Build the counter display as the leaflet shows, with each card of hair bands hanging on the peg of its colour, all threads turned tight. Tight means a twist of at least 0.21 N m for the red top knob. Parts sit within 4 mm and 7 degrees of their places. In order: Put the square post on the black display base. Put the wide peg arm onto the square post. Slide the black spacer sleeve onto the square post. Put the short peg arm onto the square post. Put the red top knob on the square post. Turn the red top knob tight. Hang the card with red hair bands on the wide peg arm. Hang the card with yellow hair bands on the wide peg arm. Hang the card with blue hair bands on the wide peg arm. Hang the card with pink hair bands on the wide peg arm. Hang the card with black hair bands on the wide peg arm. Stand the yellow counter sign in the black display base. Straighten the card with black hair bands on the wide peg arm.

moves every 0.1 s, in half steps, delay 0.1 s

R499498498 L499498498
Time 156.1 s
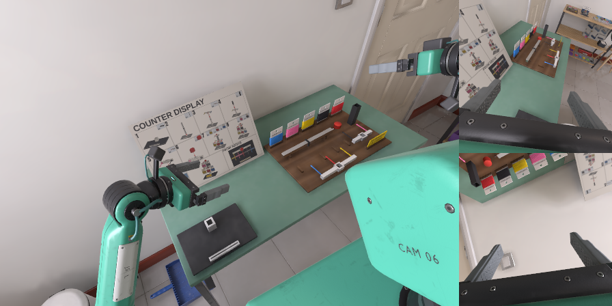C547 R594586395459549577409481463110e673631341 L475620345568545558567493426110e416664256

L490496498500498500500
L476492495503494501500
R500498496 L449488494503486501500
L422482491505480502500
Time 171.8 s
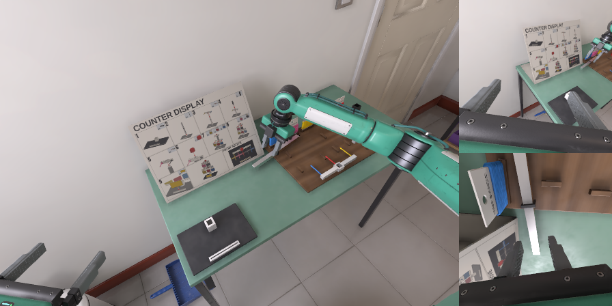C547 R520666403476597490564507423041e612629358 L414602294509540591599510486110e420658194

hold
R503500501500502500500
R502498499
hold
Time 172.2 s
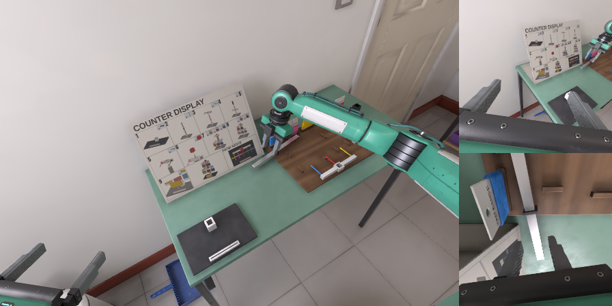C547 R520667404478597487561504421041e609629359 L414602293509540591599510486110e420658194

R501504497502500499495
R499518498
R497532497
R493540494
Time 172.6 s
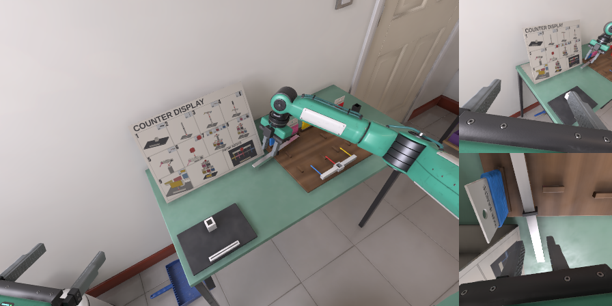C547 R520670404478597488561504421036e608629358 L414602293509540591599510486110e420658194

R490540493
R493536494
R496526495e491504500
R499512498
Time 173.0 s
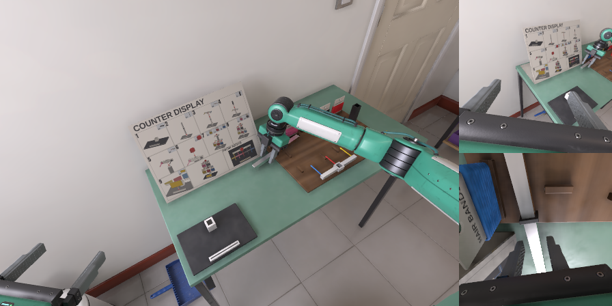C547 R518679403478597488561504421036e607633357 L414602294509540591599510486110e420658194

hold
hold
R502498499500500500464
hold
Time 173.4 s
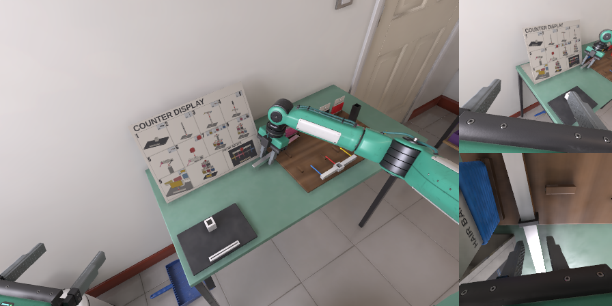C547 R518680403478597488561504421033e607633357 L414602294509540591599510486110e420658194

hold
hold
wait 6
R505482498
R508468492500502500500
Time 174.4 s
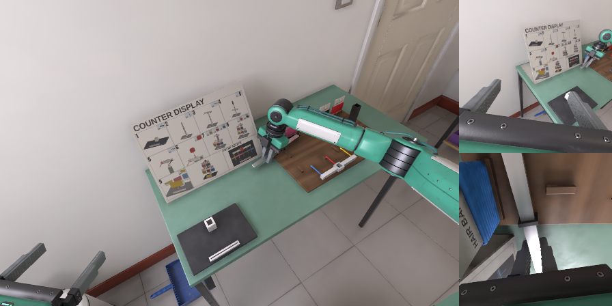C547 R518680403478597488561504421016e607633357 L414602294509540591599510486110e420658194

R517464475500508500500
R527470453500512500500
R535484441500518500500
R536498438500520500500
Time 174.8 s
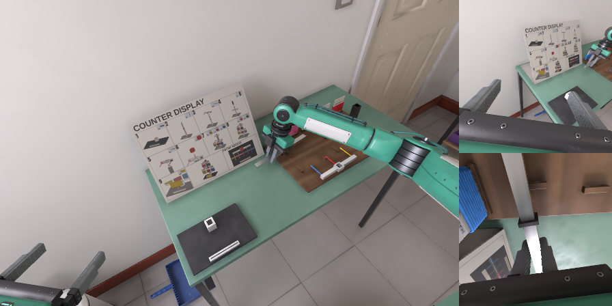C547 R522673396477597490556505417016e613633357 L414602294509540591599510486110e420658194

R528514455498514501500
R516522477498506501500
R506516493
R501504497
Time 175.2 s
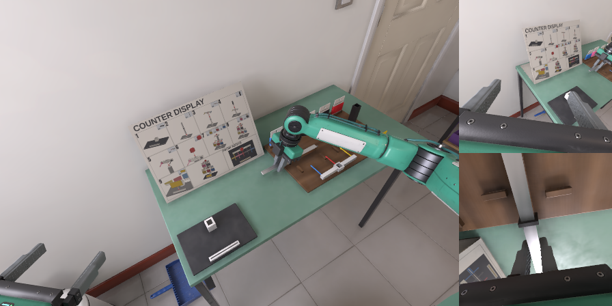C547 R526676389476597491548504412016e622637353 L414602294509540591599510486110e420658194

hold
hold
R502504499
R502510499
R501512497
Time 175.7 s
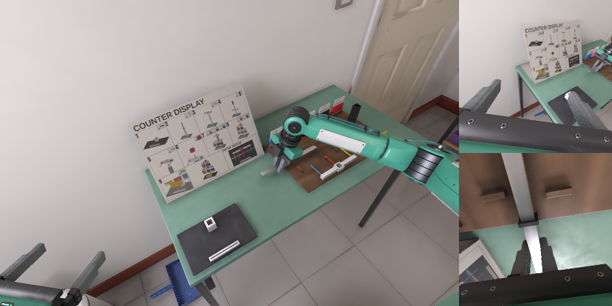C547 R526677389476597492548504412016e622638353 L414602294509540591599510486110e420658194

R501510497500502500526
R502506499
hold
hold
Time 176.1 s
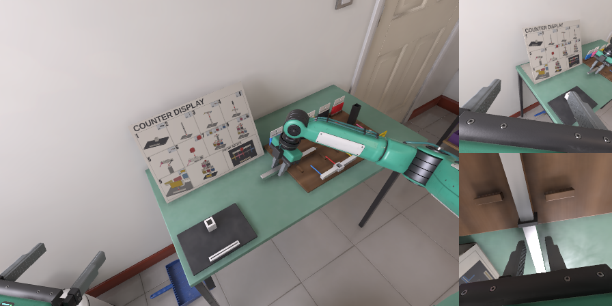C547 R526680388476597491547504412041e622639352 L414602294509540591599510486110e420658194

R504498498
R507492501497498508500
R511482504491498519500
R518470507482498534500e541506488
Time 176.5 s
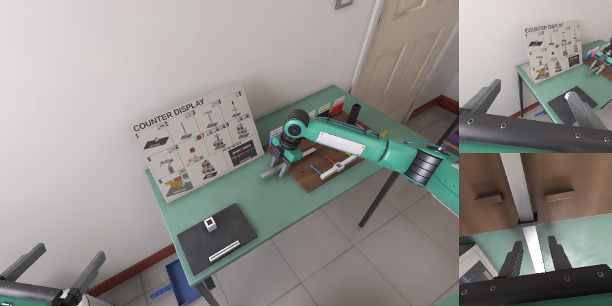C547 R527679389474596491548504412042e623639352 L414602294509540591599510486110e420658194

R526464508476498544500
R524468509478498538500
R516476506485498526500
R508486503493500514500
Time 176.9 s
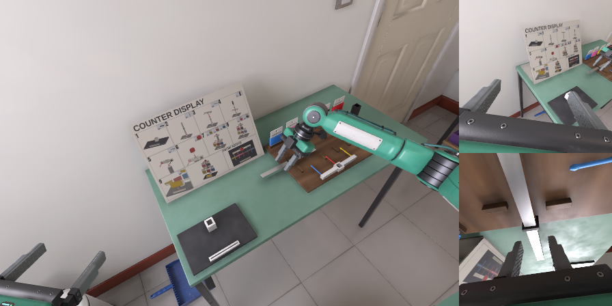C547 R531673390450584477548504412042e632642349 L414602294509540591599510486110e420658194

hold
hold
hold
R493508494500500500494
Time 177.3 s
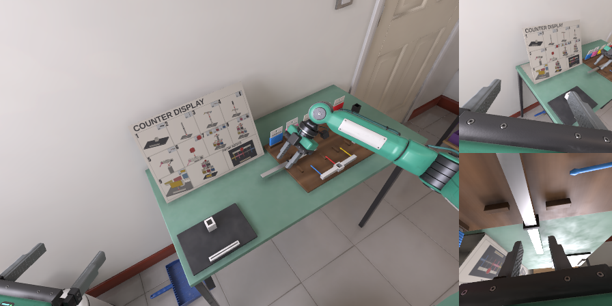C547 R532671391445580474548504412042e634642348 L414602294509540591599510486110e420658194

R487518490
R482526488
R480526489499500498500
R480526489
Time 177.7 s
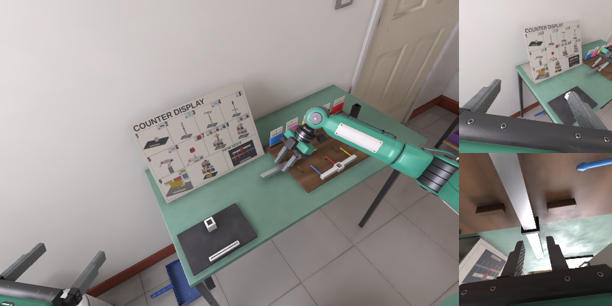C547 R528676389445580474548504412036e632644347 L414602294509540591599510486110e420658194

R485520491
R495510493
hold
R502498499
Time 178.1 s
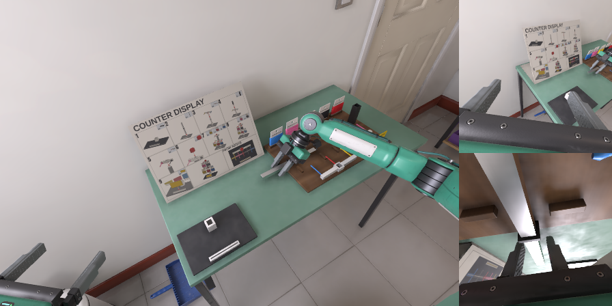C547 R526679388446580474548503412036e629646347 L414602294509540591599510486110e420658194

R502498499500500500464
hold
hold
R502498499
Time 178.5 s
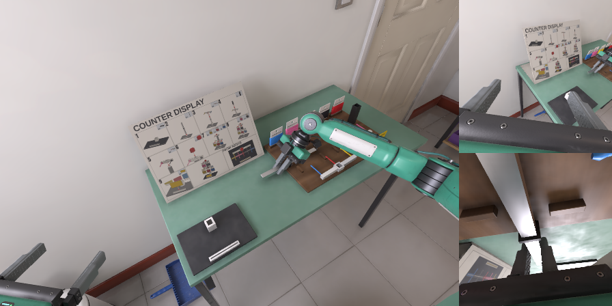C547 R526679388446580474548503412016e629646347 L414602294509540591599510486110e420658194

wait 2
R502484499
R502468499
R500440496505496502500
R496416486513492501500
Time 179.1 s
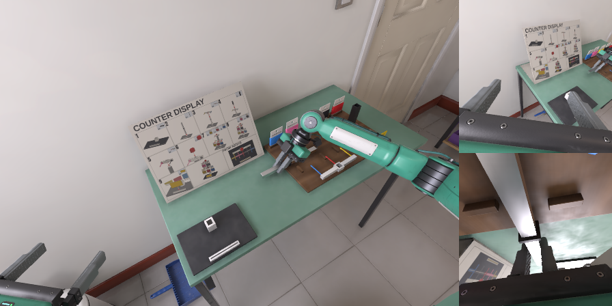C547 R526676388446580474548503412016e629645347 L414602294509540591599510486110e420658194

R488404473531484501500
R475406459547476503500
R459418448557470501500
R446432443561466499500e475468522
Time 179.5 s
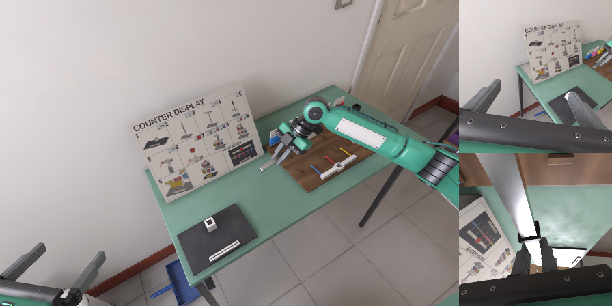C547 R522658383447584485557522421016e631639351 L414602294509540591599510486110e420658194

R433448438562464497500e454470525
R423458436562464492500e434474525
R414470435561466490500e417476524
R409476433560466487500
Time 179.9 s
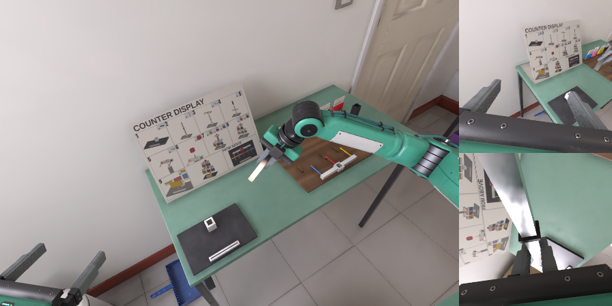C547 R508646370450586512575549456016e622633356 L414602294509540591599510486110e420658194

R408480431561466484500
R408480431562466481500
R411484432560468478500e374452503
R414490435559470474500e374442497
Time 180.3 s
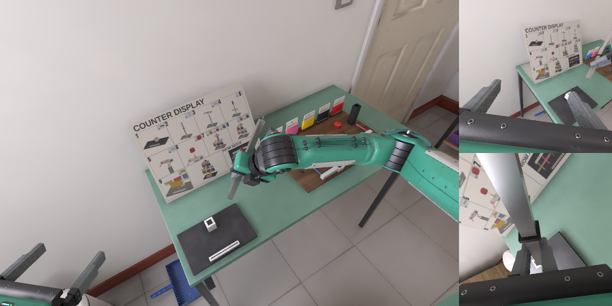C547 R488642356454580538587550501016e599626359 L414602294509540591599510486110e420658194

R424504442558472472500
R436522450555474471500
R453538462549478472500
R466544473540484476500e433480477
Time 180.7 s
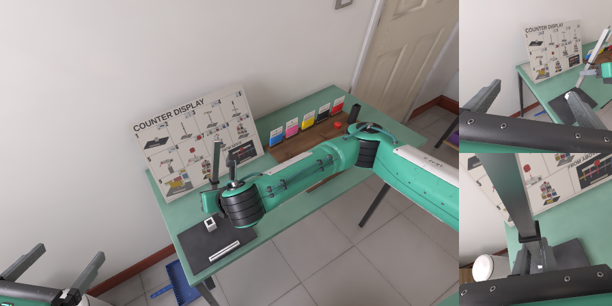C547 R471644344459568561590522536016e574616357 L414602293509540591599510486110e420658194

R482536484527488482500e455488483
R491524491517492488500e475496489
R499512494
R503502497502500499500
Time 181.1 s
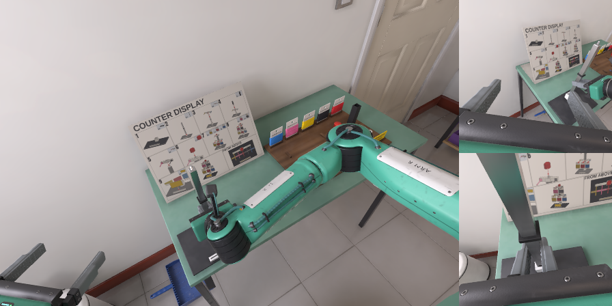C547 R465652340462558571588500548016e563613353 L414602294509540591599510486110e420658194

R504498498
hold
R502498499
R500502500
R500506500
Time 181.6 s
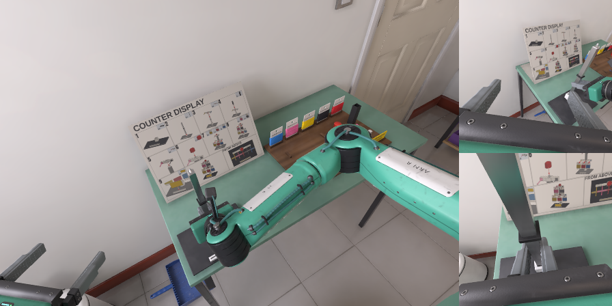C547 R465652340462558572588499548016e563614353 L414602293509540591599510486110e420658194

R502510499
R502512499
R502514499
R502516499
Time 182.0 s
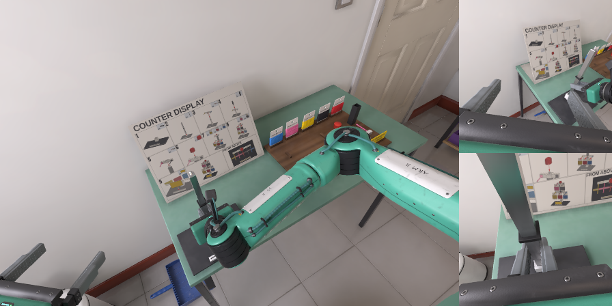C547 R465655340462558572588499548016e563615352 L414602294509540591599510486110e420658194

R502522499
R504528498
R504526498
R504522498e499506498
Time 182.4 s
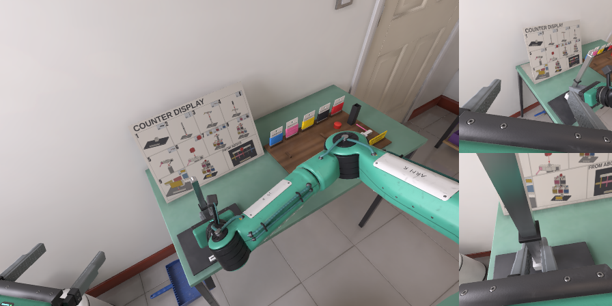C547 R465661340462558572588499548016e563618351 L414602294509540591599510486110e420658194

R502510499
hold
hold
R502502499500500500529
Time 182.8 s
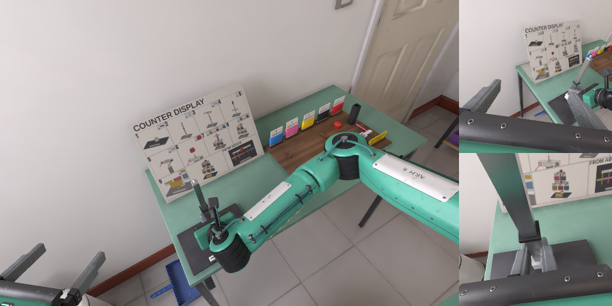C547 R465663340462558572588499548016e563619351 L414602293509540591599510486110e420658194

hold
hold
hold
R504494498
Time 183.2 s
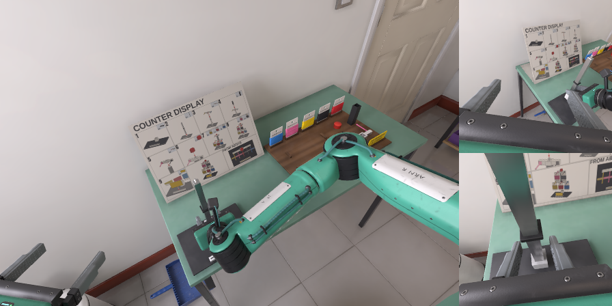C547 R465663340462558572588499548045e563619351 L414602294509540591599510486110e420658194

R509488490
R515480480
R528468466500498496500
R544460461500496491484
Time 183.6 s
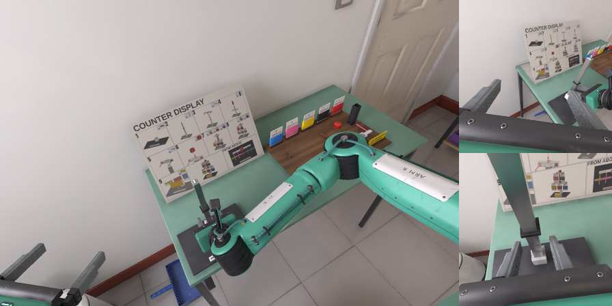C547 R467661337462558572588499548045e563619351 L414602294509540591599510486110e420658194

R565466480499490478500e527470521
R582478507497484464500e550454535
R597490536495476450500e573444542
R608500551492470442500e590444541
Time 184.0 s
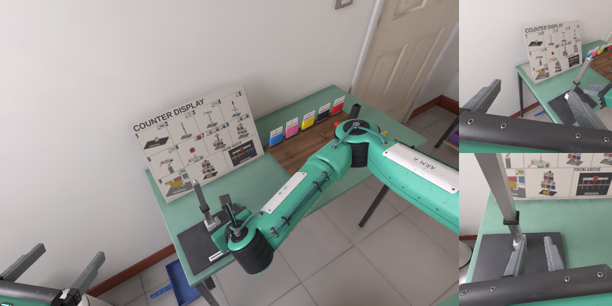C547 R481654335467566568581482556029e569612356 L414602293509540591599510486110e420658194

R615502558491468440500e602442538
R615502558489464441500e608444531
R615500558485462441500e608448522
R617500557481460443500e607448514
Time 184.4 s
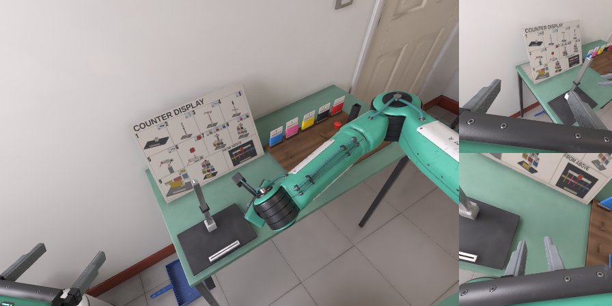C547 R505655347483581556550458576029e590600364 L414602294509540591599510486110e420658194

R617500557480458445500e606454508
R615500558479458448500e600460499 Le500498500
R615498558476456451500e595464493
R616500556473456453500e589474489
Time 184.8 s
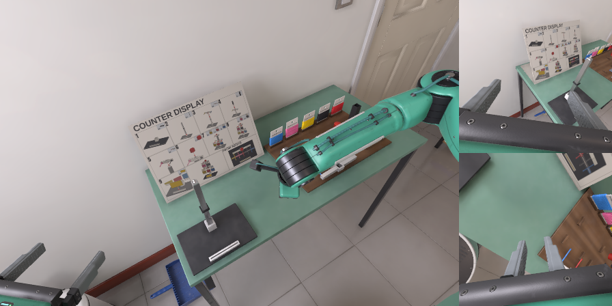C547 R529655360503591541506459591029e613590365 L414602293509540591599510486110e420658194

R615498558472456456500e583474485
R615502556471456458500
R604512552471460465500
R592526545474466472500
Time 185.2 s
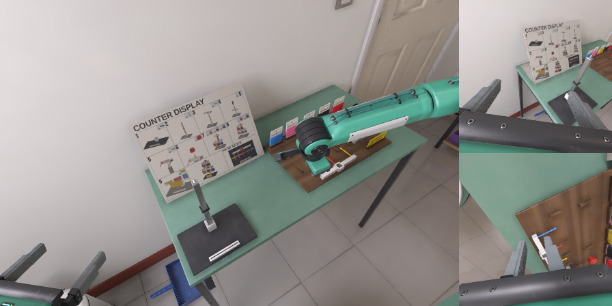C547 R554656372521595524466484593029e631585362 L414602294509540591599510486110e420658194

R574544535482476479500
R553552527490486487500
R534546518495492493500
R519532509e502510499
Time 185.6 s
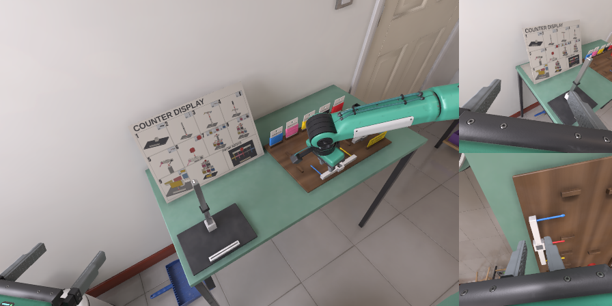C547 R568666379531594516451501587029e640588360 L414602294509540591599510486110e420658194

R508516503
hold
R501498497500500500500
R501498497
R502500499500500500495
R505510502
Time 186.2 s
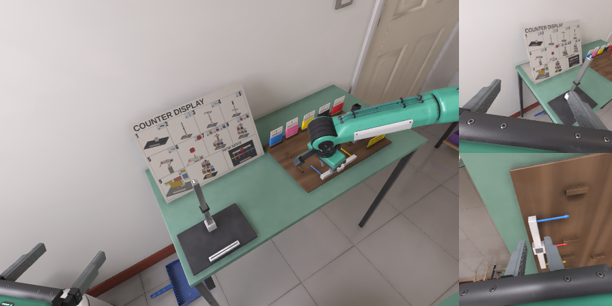C547 R569669380531594516450502587029e641590360 L414602294509540591599510486110e420658194

R511522504
R513530505
R513534505501500502500
R513532505
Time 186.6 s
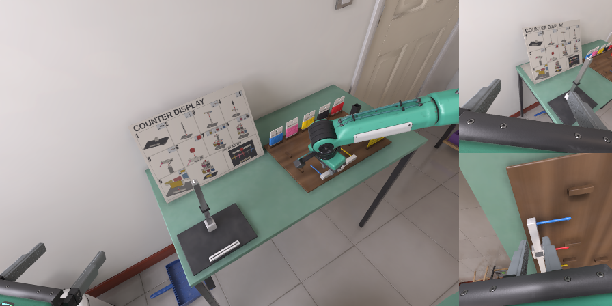C547 R571673381531594516450502587024e641592359 L414602294509540591599510486110e420658194

R511526504
R507512501
hold
hold
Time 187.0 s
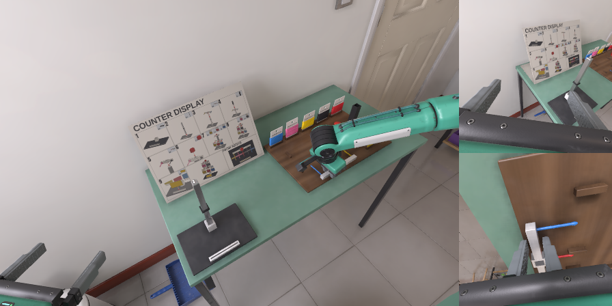C547 R573679382531594516450502587024e642594359 L414602294509540591599510486110e420658194

R502500499502500499476
hold
hold
hold
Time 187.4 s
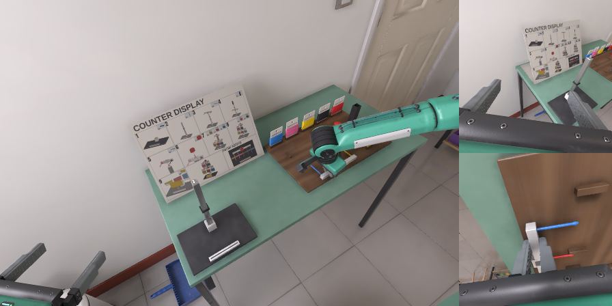C547 R573679382531594517450501587013e642594359 L414602294509540591599510486110e420658194

R501498497
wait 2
R500482500
R499464498501502502500
R491436495502510504500e504472498
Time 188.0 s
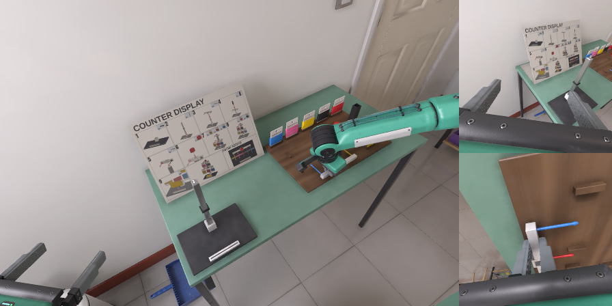C547 R572677382531594517450501587013e642594359 L414602294509540591599510486110e420658194

R481414491504524509500e496462500
R461408482508542514500
R447416475511556519500
R439424475509562520500
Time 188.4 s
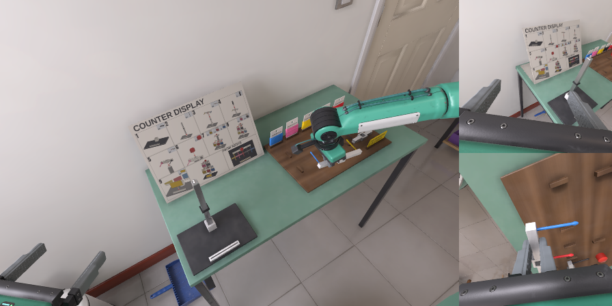C547 R568662380527595515466495594013e643587359 L414602294509540591599510486110e420658194

R438430473507564521500
R438432473505566522500
R440430474504566520500e466474508
R440430474502566519500e462472508
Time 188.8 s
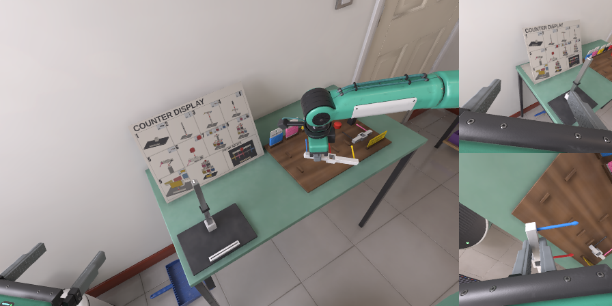C547 R553644374517598509521487597013e637583360 L414602294509540591599510486110e420658194

R438430473502566519500e466472506
R438432473499568518500e463474505
R439430475498568516500
R440432472496566515500
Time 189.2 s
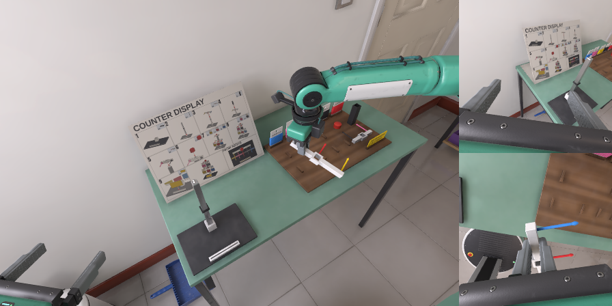C547 R539630369507600504567492574013e629577362 L414602294509540591599510486110e420658194

R438432473496566515500
R438438473493568514500
R435444472493568514500e453468499
R432450471490568513500e453468497
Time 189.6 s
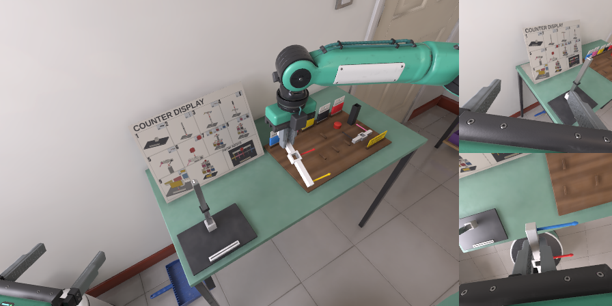C547 R525616363498600498595503532013e620571362 L414602294509540591599510486110e420658194

R429454468488566512500e446474497
R427462469485566511500e446480497
R425466468485566511500
R422472467484568509500
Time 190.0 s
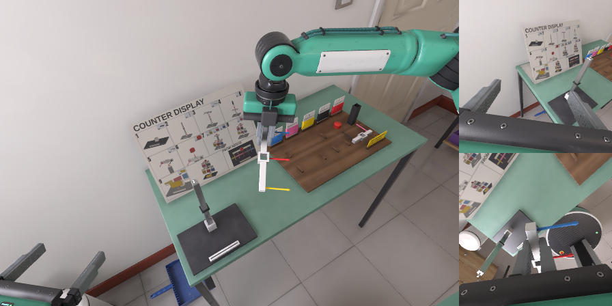C547 R509607357488599493598511482013e609565362 L414602294509540591599510486110e420658194

R421478465482566508500
R421486465479566507500
R418490464479564507500e441488489
R419496466479562507500e442490488
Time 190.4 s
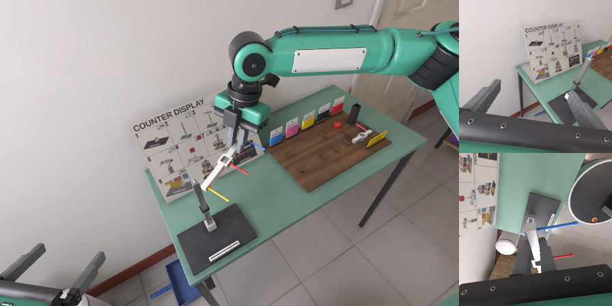C547 R491603349479597488576509436013e597562360 L414602294509540591599510486110e420658194

R427502469480556504500e447496489
R448516477484540503500
R469528485490524502500
R489532494
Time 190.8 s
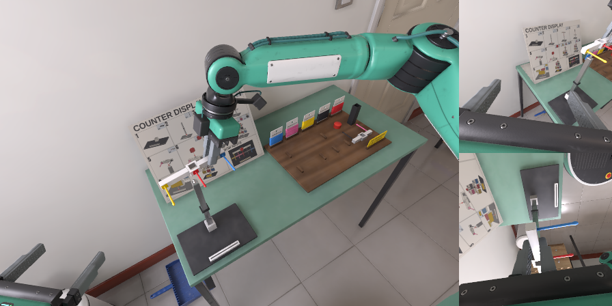C547 R476606343472595484549500413013e586561358 L414602293509540591599510486110e420658194

R499528498499504503500
R504516498
hold
hold
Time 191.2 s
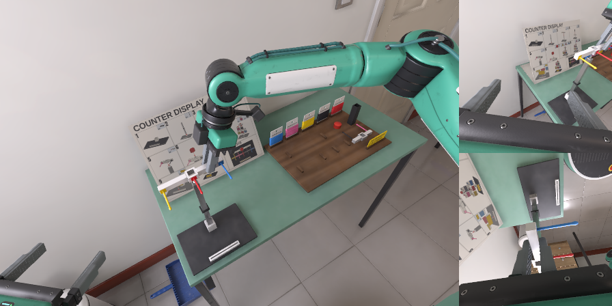C547 R475611343470594484546500411013e585564359 L414602294509540591599510486110e420658194

hold
R504508498
R504518498501498502500
R504522498
R504520498
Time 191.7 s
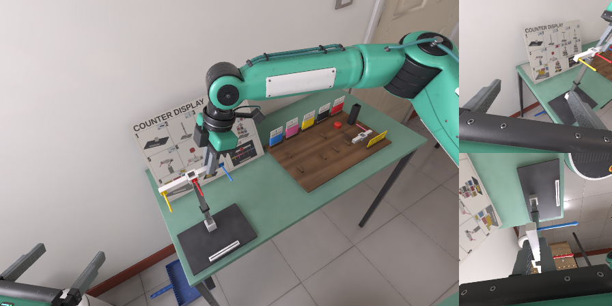C547 R475613343470594484547500412013e585565359 L414602293509540591599510486110e420658194

R504516498
R504516498
R504524498
R502536499
